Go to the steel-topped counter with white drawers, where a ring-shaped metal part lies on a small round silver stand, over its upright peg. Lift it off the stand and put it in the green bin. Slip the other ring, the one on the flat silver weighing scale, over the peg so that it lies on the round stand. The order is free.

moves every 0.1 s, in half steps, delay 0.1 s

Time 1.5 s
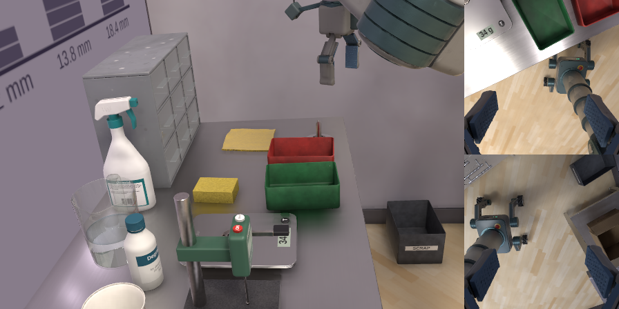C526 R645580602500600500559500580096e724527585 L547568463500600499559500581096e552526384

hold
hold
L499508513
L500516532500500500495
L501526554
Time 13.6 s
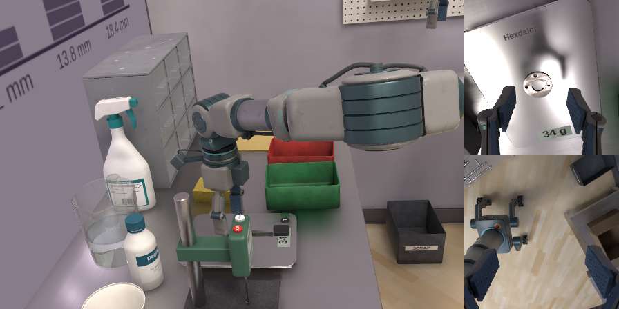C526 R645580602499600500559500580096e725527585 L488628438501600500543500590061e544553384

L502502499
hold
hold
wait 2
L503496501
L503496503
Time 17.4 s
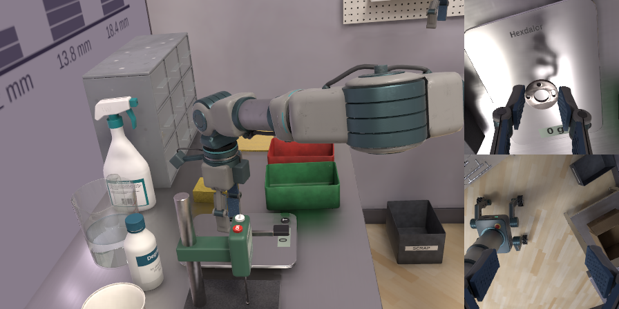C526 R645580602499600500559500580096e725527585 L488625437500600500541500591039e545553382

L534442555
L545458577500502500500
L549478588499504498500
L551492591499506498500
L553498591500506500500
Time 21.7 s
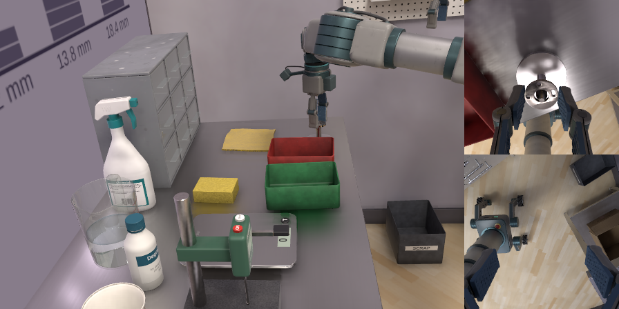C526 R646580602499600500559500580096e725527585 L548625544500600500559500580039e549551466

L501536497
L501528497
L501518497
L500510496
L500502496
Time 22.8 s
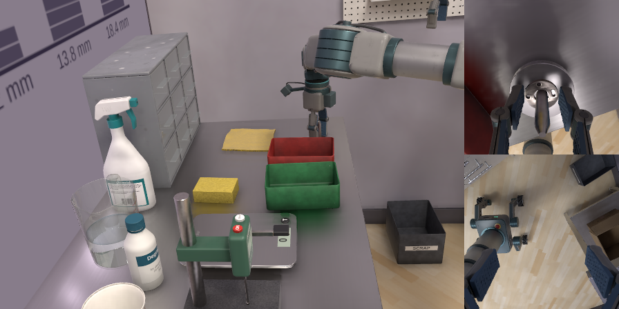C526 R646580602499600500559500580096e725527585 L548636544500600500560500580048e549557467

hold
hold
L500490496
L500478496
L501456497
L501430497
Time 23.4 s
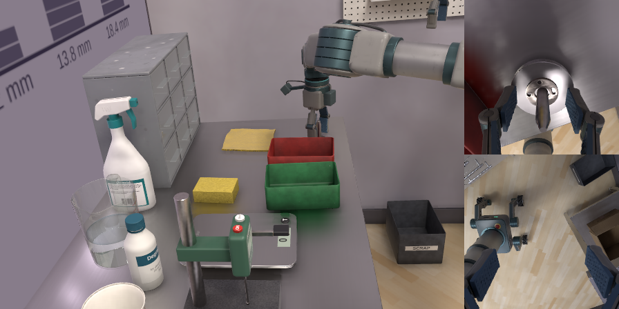C526 R646580602499600500559500580096e725527585 L548634544500600500560500580059e549556466

L503412497500500500513
L505406496
L513408495499500498523
L526414494e512456502
L537428491500500500513e512454497
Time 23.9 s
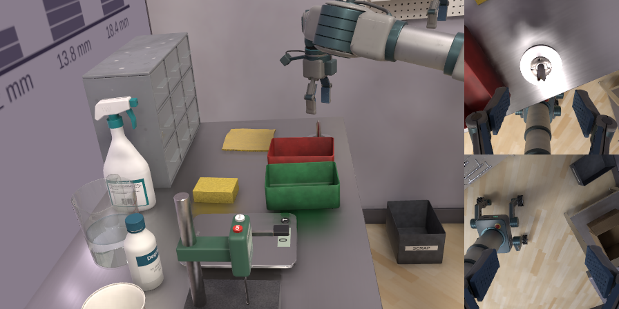C526 R646580602499600500559500580096e725527585 L549612544500600500559500581080e549545464

L546446490
L542462491500500500506
L532476493
L519488494
L508494494
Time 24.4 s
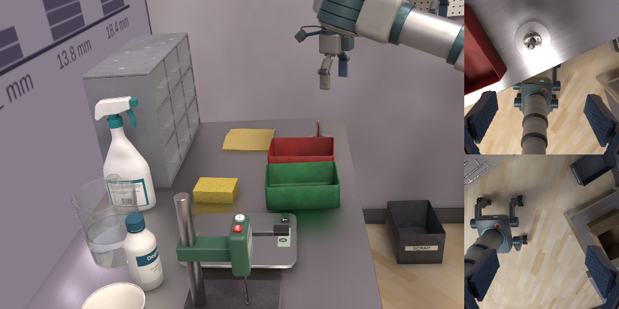C526 R646580602499600500559500580096e724526585 L559598543500600500559500581096e551535462

hold
hold
hold
hold
hold
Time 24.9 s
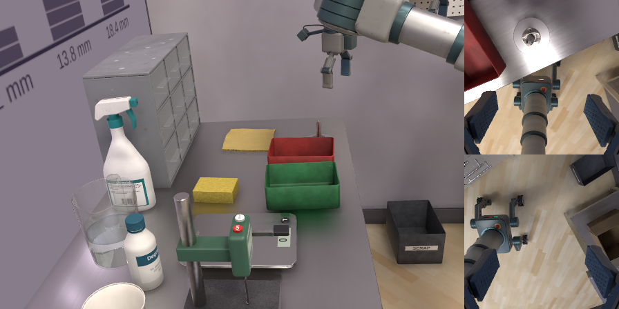C526 R646580602499600500559500580096e724526585 L560598543500600500559500581096e551535462

hold
hold
hold
hold
hold
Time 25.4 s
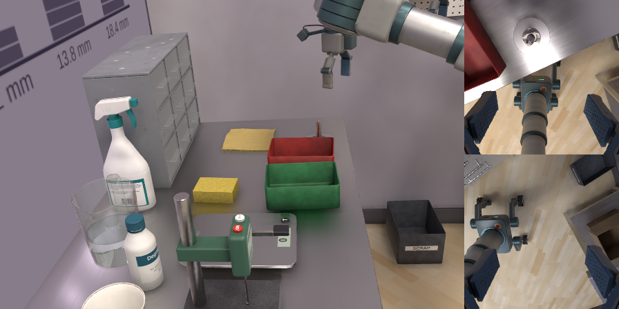C526 R646580602499600500559500580096e724526585 L560598543500600500559500581096e551535462

done
